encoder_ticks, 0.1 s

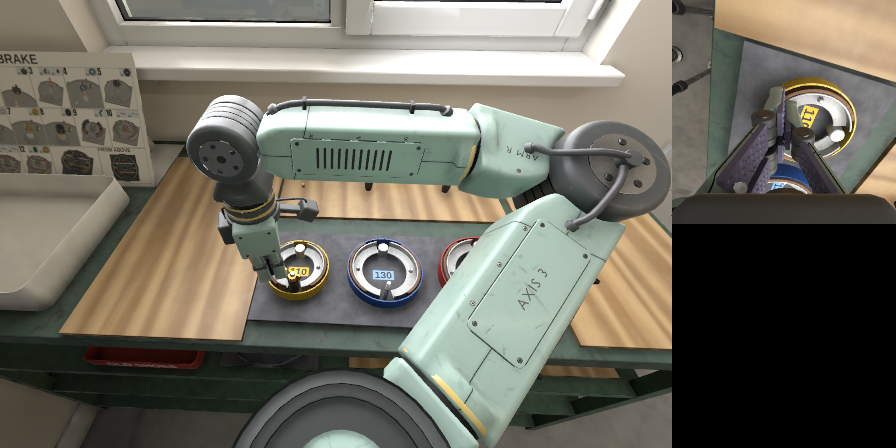R joints 49 107 -69 137 117 -92 -14, 497 121 80, -1 -1 -100, 96 26 -1, 0. Torso joints 565. Base. Camera 235 3 493, 67 3 -74, 4 -100 0
2607,3263,1267,3604,3381,999,1887,0,565,0,0,2048

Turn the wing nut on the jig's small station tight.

2632,3253,1262,3581,3366,988,1840,0,564,0,0,2048
